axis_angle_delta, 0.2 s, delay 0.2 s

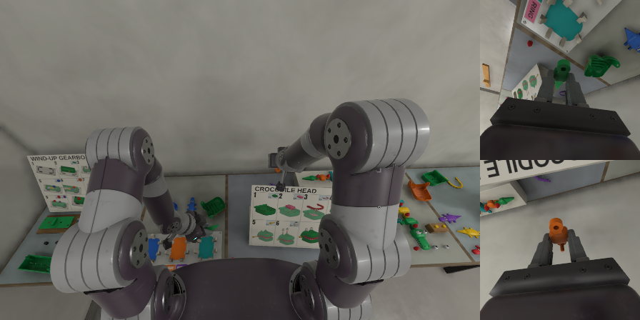R 488 -169 332, 63 -2 -78, 4 100 1, 32. L 291 115 169, 19 -37 -91, 90 44 1, 25. Base. Head -2 49. Camera 18 -4 892, 65 -2 -76, -4 -100 0

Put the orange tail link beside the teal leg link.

right position: -0.1 -0.1 0.0; rotation: -0.95 0.28 0.13 0.1; gripper: 0.0
left position: -0.1 -0.1 0.0; rotation: 0.67 -0.70 -0.24 0.1; gripper: 0.0
base: -6.7 -4.8 0.4
